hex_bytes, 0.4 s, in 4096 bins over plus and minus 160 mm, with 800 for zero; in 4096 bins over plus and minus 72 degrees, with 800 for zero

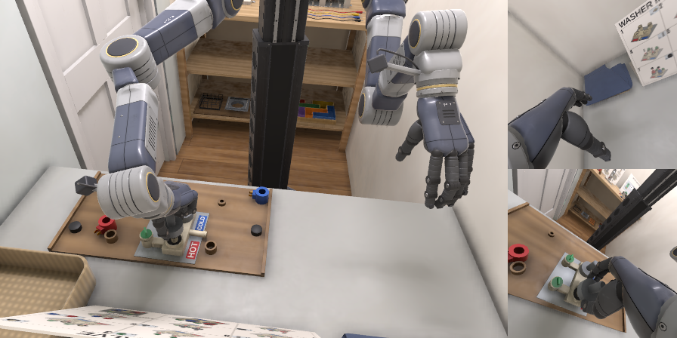R -147 566 456, 1 100 0, 23 0 97, 39, tips 15 18 124, 24 73 125, 6 72 125, -10 42 56, -22 42 51. L 297 401 439, -1 100 -2, -14 2 99, 96, tips 15 12 123, 21 -106 124, 4 -106 125, -13 -107 122, -28 -104 102. Base. Camera 657, 3 67 74, 100 -4 0

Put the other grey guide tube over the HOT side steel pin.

801807879800800800C07800800800800800800800800800800800800800800800800800800800800800000800800800800800800800800800800800800800800800800800800
